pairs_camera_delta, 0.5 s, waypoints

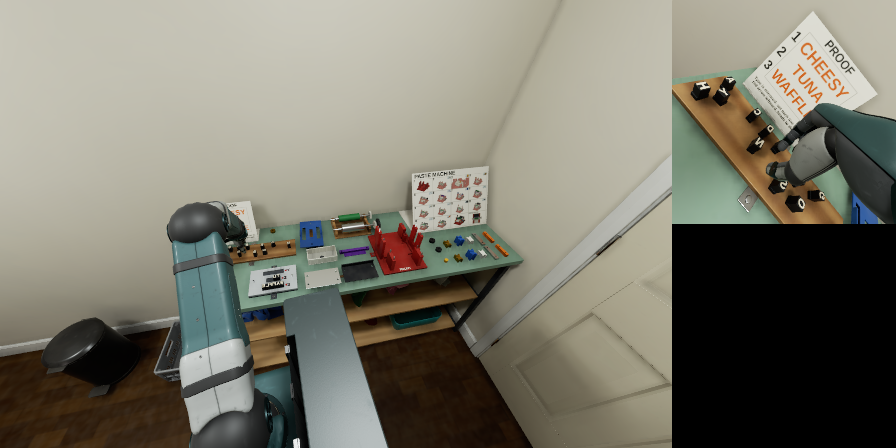R -408 104 986, 2 75 67, -38 -61 70, 12, tips 15 28 125, 15 66 126, 6 43 74. Base. Head -105 41. Camera 797, 0 -75 -66

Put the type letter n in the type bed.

position x=-28 y=+6 z=+9 rotation rx=+0.0 ry=-1.5 rz=-1.3 grip=-1 thumb thumb_x=+0 thumb_y=+0 thumb_z=+0 index index_x=+0 index_y=-1 index_z=+0 middle middle_x=+0 middle_y=+0 middle_z=+0
